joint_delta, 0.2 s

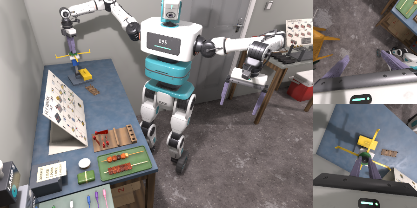R joints 52 125 -69 86 -69 81 162, 156 -697 242, -1 0 -100, 31 95 -1, 25. L joints 6 109 6 104 111 -97 16, 351 472 325, 0 0 -100, 0 -100 0, 128. Torso joints 394. Base. Camera 1170 453 871, -72 -33 -60, -45 89 5

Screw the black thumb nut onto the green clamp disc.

R503500495498503497497512 L499501501500501500501500
